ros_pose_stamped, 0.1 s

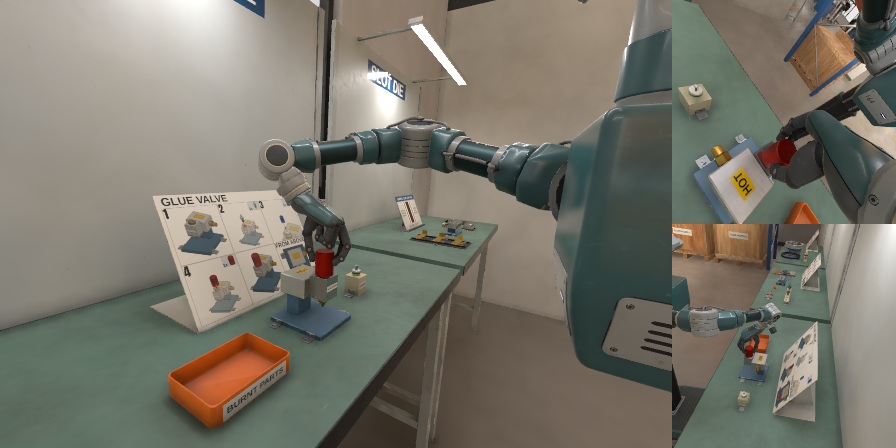R 498 -106 154, 0 1 -100, -92 -40 0, 34, tips 16 22 125, 25 71 126, 5 72 126, -10 42 56, -22 42 51. Base. Camera 157 412 339, 51 -84 -18, -85 -53 5
pose: {position: {x: 0.4977, y: -0.1058, z: 0.1539}, orientation: {x: -0.836, y: 0.548, z: 0.004, w: 0.002}}
gripper: {position: 0.0343}
thumb: {thumb_x: 0.0159, thumb_y: 0.0221, thumb_z: 0.1245}
index: {index_x: 0.0251, index_y: 0.0710, index_z: 0.1256}
middle: {middle_x: 0.0054, middle_y: 0.0719, middle_z: 0.1255}
ring: {ring_x: -0.0099, ring_y: 0.0425, ring_z: 0.0559}
little: {little_x: -0.0221, little_y: 0.0419, little_z: 0.0511}
base: {forward: 0.0000, left: 0.0000, turn_left: 0.000}

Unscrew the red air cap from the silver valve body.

pose: {position: {x: 0.4973, y: -0.1048, z: 0.1546}, orientation: {x: -0.836, y: 0.549, z: 0.005, w: 0.002}}
gripper: {position: 0.0364}
thumb: {thumb_x: 0.0149, thumb_y: 0.0211, thumb_z: 0.1245}
index: {index_x: 0.0248, index_y: 0.0723, index_z: 0.1255}
middle: {middle_x: 0.0057, middle_y: 0.0733, middle_z: 0.1254}
ring: {ring_x: -0.0100, ring_y: 0.0419, ring_z: 0.0562}
little: {little_x: -0.0216, little_y: 0.0415, little_z: 0.0519}
base: {forward: -0.0001, left: 0.0001, turn_left: 0.000}
